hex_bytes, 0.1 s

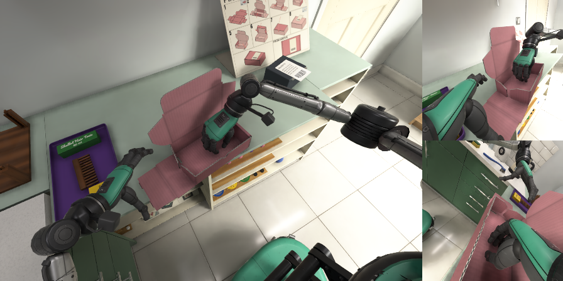R 13 547 338, 0 100 -1, -84 0 -55, 17, tips 15 30 124, 21 62 125, 4 62 125, -12 63 122, -27 65 110. L -172 490 196, 48 85 24, 7 24 -97, 96, tips 15 36 106, 21 -130 107, 4 -131 108, -13 -131 105, -31 -125 83. Base. Camera 1464, -2 83 56, 100 3 0

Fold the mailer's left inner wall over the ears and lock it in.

800800800800800800D5080080080080080080080080080080080080080080080080F8187F37DA776898000800800800800800800800800800800800800800800800800800800
